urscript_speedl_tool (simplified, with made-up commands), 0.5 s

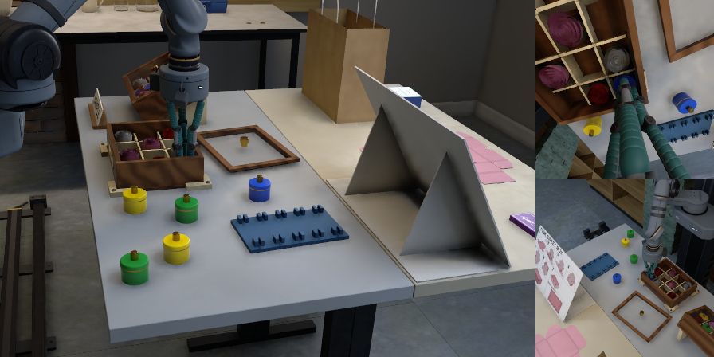R -151 575 1327, 0 100 1, 71 -1 71, 11. Base. Camera 1435, 2 42 91, 100 -5 0

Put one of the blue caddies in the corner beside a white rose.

speedl(in_tool([0.000, 0.000, 0.000, 0.00, 0.00, 0.00]), a=5)
rq_move(202)
set_base([0.000, 0.000, 0.000])
